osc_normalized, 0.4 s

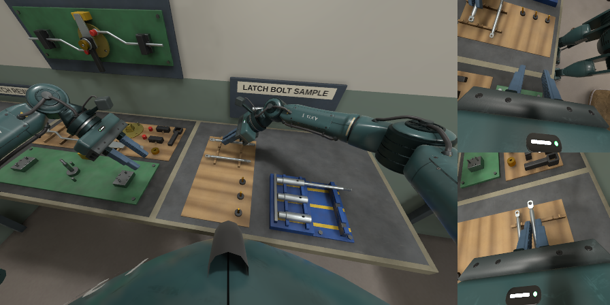R 586 8 70, 13 72 -68, 99 -17 1, 9. L 420 240 150, -12 -66 -74, -99 17 0, 34. Base. Camera 110 0 494, 70 0 -72, 0 -100 0

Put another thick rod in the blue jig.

[-0.320, -0.417, 0.060, 0.000, 0.000, 0.000, 1.00, 0.000, 0.000, 0.000, 0.000, 0.000, 0.000, 0.38, 0.000, 0.000, 0.000]
